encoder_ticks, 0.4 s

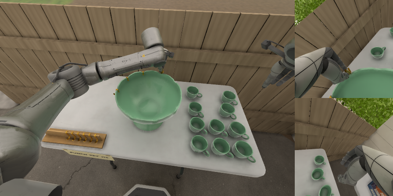R joints 66 86 -59 108 -119 89 -90, 584 -434 347, 2 2 -100, 63 -78 0, 34, tips 14 25 134, 25 76 136, 6 76 136, -11 77 131. L joints 64 28 -58 91 39 -75 52, 737 1 260, 0 0 -100, -95 31 0, 1, tips 16 -37 134, 18 -60 136, 7 -49 68, -11 -47 61. Torso joints 774. Base. Head 7 50. Camera 133 7 727, 63 8 -77, 12 -99 0
2796,3025,1381,3281,694,3055,1022,34,14,25,134,25,76,136,6,76,136,-11,77,131,2771,2363,1387,3088,2497,1193,2645,1,16,-37,134,18,-60,136,7,-49,68,-11,-47,61,774,0,0,2048,2125,2621

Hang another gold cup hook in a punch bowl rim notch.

2796,3025,1381,3281,694,3055,1022,34,15,25,134,25,76,135,6,76,136,-11,77,131,2746,2361,1383,3098,2453,1190,2688,0,17,-49,131,20,-49,132,7,-49,68,-11,-47,61,774,0,0,2048,2125,2621
